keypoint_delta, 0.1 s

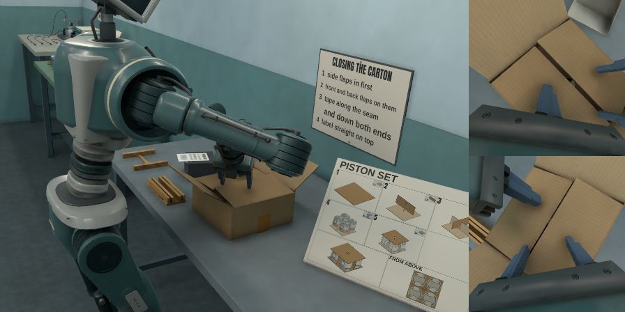R 35 594 1316, 12 86 49, 97 0 -24, 72. L 54 604 1421, 47 86 -20, -37 -1 -93, 0. Base. Camera 733, 2 36 93, 100 -5 0

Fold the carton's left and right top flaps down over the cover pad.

R479499511499500516532500475 L499503502496500496500500504 B500500500
